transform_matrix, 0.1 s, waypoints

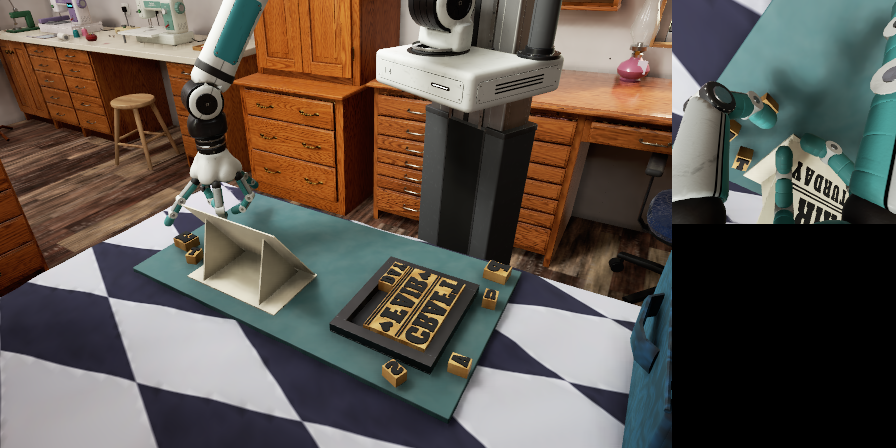R 619 -33 67, -1 1 -100, -26 97 1, 32, tips 0 -24 133, 112 -37 129, 14 20 133, -14 19 133, -112 -36 129. Base. Camera 847 866 567, -42 -74 -52, -86 51 -4
matrix: -0.966 -0.257 -0.009 0.619 -0.257 0.966 0.008 -0.033 0.007 0.010 -1.000 0.067; gripper: 0.032; thumb: 0.000 -0.024 0.133; index: 0.112 -0.037 0.129; middle: 0.014 0.020 0.133; ring: -0.014 0.019 0.133; little: -0.112 -0.036 0.129
base: 0.000 0.000 0.000

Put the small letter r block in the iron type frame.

matrix: -0.966 -0.259 -0.003 0.641 -0.259 0.966 0.005 -0.043 0.002 0.006 -1.000 0.061; index: 0.112 -0.036 0.130; middle: 0.015 0.020 0.133; little: -0.111 -0.036 0.130
